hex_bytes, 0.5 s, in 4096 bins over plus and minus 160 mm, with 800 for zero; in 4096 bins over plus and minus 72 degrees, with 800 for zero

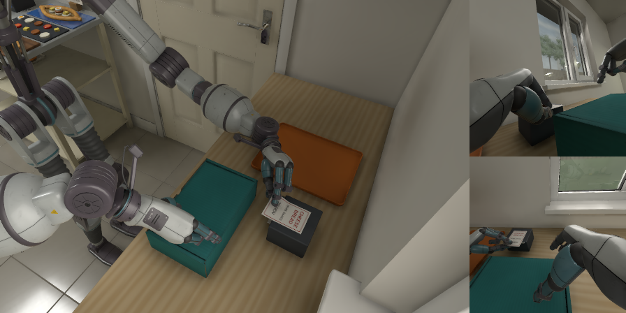R -76 637 372, 33 84 43, 77 2 -63, 76, tips 21 -7 153, 21 123 154, 9 54 93. L 128 701 485, -8 52 -85, -43 75 51, 0, tips 20 -50 152, 25 -66 155, 8 -54 84. Base. Camera 783, 2 74 68, 100 -3 0

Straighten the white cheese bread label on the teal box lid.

80C7F880A8088007F486B80F8AC80280174280280080080089F7E078B800800800FFF8018118008078107F68007FE7C0800800800
